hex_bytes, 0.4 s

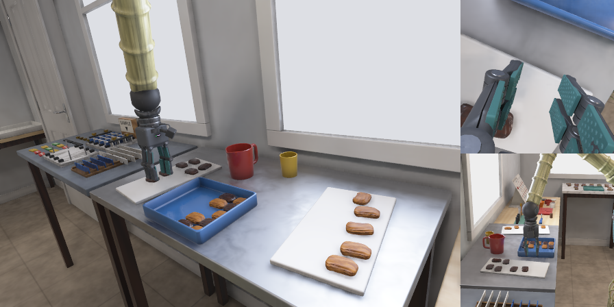R -265 315 846, -3 100 -3, -65 -4 -76, 44. Base. Camera 391, -4 32 95, 99 12 0

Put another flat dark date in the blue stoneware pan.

4346E08798587F57D59C2800800800
